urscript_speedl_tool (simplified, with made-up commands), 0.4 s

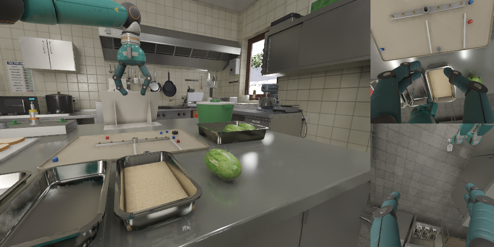R 519 -217 -218, 0 100 0, -71 0 71, 126, tips 0 -75 146, 12 74 147, -12 74 147. L -182 -20 544, -1 100 3, 99 1 15, 45, tips 0 32 145, 12 -31 147, -12 -30 146. Base. Head 45 10. Camera 227, 0 17 98, 100 0 0

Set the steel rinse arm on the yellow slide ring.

right: speedl(in_tool([0.000, 0.000, 0.000, 0.00, 0.00, 0.00]), a=5)
right: rq_move(0)
right: set_thumb([0.000, 0.000, 0.000])
right: set_index([0.000, 0.000, 0.000])
right: set_middle([0.000, 0.000, 0.000])
left: speedl(in_tool([0.000, 0.000, 0.000, 0.00, 0.00, 0.00]), a=5)
left: rq_move(164)
left: set_thumb([0.000, 0.000, 0.000])
left: set_index([0.000, 0.000, 0.000])
left: set_middle([0.000, 0.000, 0.000])
set_base([0.200, -0.028, 0.136])
set_head([0.00, 0.00])
